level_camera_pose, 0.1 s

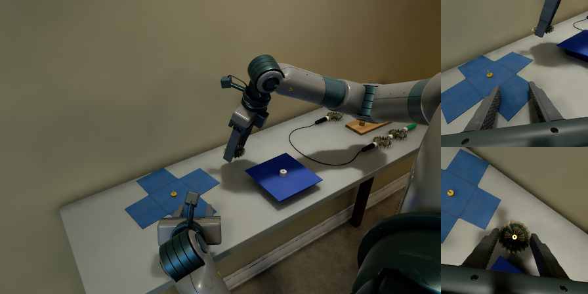R 21 569 801, -28 94 17, 50 0 86, 65. L -84 621 615, -1 47 88, 100 0 1, 58. Base. Camera 640, -2 57 82, 100 3 0
R505642450472594517550500586065 L479655404499547588600500501058 B500500500

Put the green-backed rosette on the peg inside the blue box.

R490642440469594512535500594063 L479657404
